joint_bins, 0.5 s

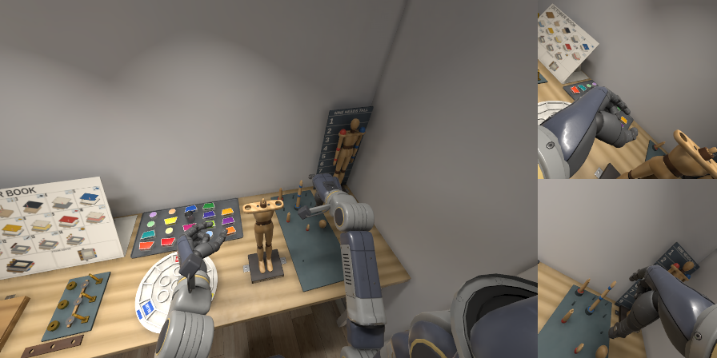R joints 9 8 3 111 8 -53 -8, 549 -269 1010, 47 -5 -88, 88 -7 48, 70, tips 16 -11 123, 15 104 124, 6 44 74, -10 40 66, -21 39 59. L joints 4 -21 -39 129 -51 -45 113, 428 50 1078, 72 -61 -34, -65 -76 0, 17, tips 15 -24 124, 15 -69 126, 6 -43 75, -10 -40 66, -22 -39 60. Torso joints 660. Base. Camera 113 -18 1526, 71 -16 -69, -21 -98 0

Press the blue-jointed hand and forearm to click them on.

124 145 126 108 120 132 135 122 128 142 129 128 113 130 128 128 128 128 128 128 128 128 128 128 129 128 128 129 128 128 45 128 128 128 128 128 128 128 128 128 128 128 128 128 128 128 128 128 128 128
